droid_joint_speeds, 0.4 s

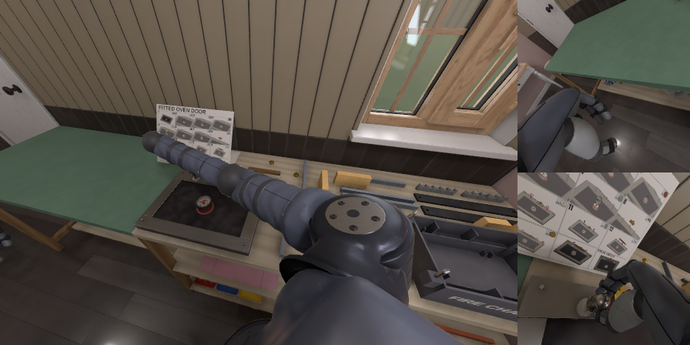R joints 65 12 -37 42 1 -103 93, 695 -330 97, 0 -1 -100, 5 -100 1, 17, tips 13 29 124, 23 61 125, 5 60 125, -10 43 56, -22 42 51. L joints 74 29 -63 61 59 -63 16, 737 207 154, 0 0 -100, -97 22 0, 29, tips 15 -24 125, 24 -69 125, 6 -69 126, -10 -40 66, -21 -39 60. Torso joints 659. Base. Head -51 42. Camera 102 -64 597, 47 -57 -67, -77 -63 0

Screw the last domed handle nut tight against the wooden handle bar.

[-0.02, 0.02, 0.00, 0.05, 0.00, -0.02, 0.00, 0.98, 0.000, 0.000, 0.000, 0.000, 0.000, 0.000, 0.000, 0.000, 0.000, 0.000, 0.000, 0.000, 0.000, 0.000, 0.000, 0.00, 0.00, 0.00, 0.00, 0.00, 0.00, 0.00, 0.69, 0.000, 0.000, 0.000, 0.000, 0.000, 0.000, 0.000, 0.000, 0.000, 0.000, 0.000, 0.000, 0.000, 0.000, 0.000, 0.000, 0.000, 0.000, 0.000, 0.00, 0.00]
